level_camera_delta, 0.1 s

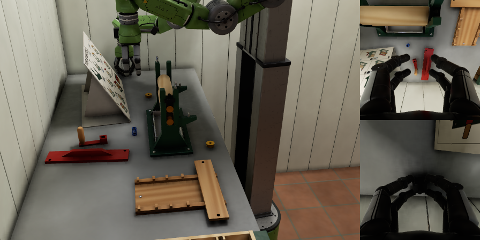R -283 738 1834, -2 99 14, -98 0 -18, 23, tips 19 -20 146, 18 19 146, -18 20 146, -18 -20 146. L -160 466 1184, 0 100 -1, 10 -1 -100, 42, tips 19 29 146, 18 -29 146, -18 -29 146, -18 29 147. Base. Camera 763, -1 49 87, 100 1 0

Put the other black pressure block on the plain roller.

R499478498500500500477t500510496i500484493m500482493r500518493 L500500500500500500499t500500500i500500500m500500500 B500500500
